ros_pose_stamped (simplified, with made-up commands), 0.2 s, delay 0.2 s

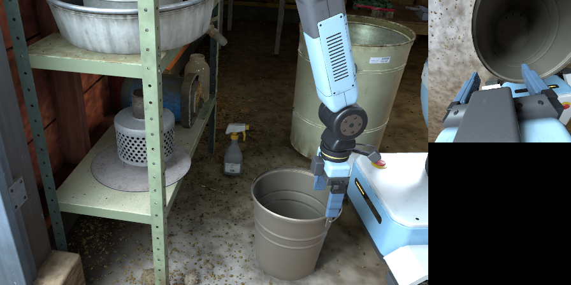R 513 136 271, 0 0 -100, 0 -100 0, 94. Camera 859 929 901, -7 -86 -51, -100 7 3
pose: {position: {x: 0.5135, y: 0.1363, z: 0.2711}, orientation: {x: 1.000, y: 0.000, z: 0.000, w: 0.000}}
gripper: {position: 0.0940}

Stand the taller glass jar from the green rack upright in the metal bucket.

pose: {position: {x: 0.5194, y: 0.1214, z: 0.2755}, orientation: {x: 1.000, y: -0.009, z: 0.012, w: 0.003}}
gripper: {position: 0.0580}
